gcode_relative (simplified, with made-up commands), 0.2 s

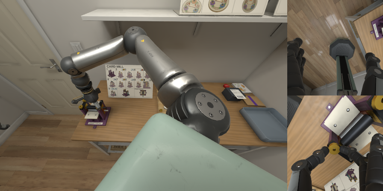R 572 -182 179, 3 0 -100, 98 -18 3, 21, tips 0 -22 145, 23 83 144, 0 17 146, -23 78 145. L 594 192 373, 0 0 -100, 0 -100 0, 126, tips 0 76 145, 23 -74 147, 0 -74 147, -23 -74 147. Base. Head -54 48. Camera 103 -63 702, 39 -54 -75, -81 -59 0

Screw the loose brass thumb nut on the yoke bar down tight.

T1 G91 G1 X0.0 Y0.0 Z0.0 A0.0 B0.0 C1.0 S21.5
T1 M100 (thumb) 0.0 -2.0 0.5
T1 M100 (middle) 0.0 3.0 0.5
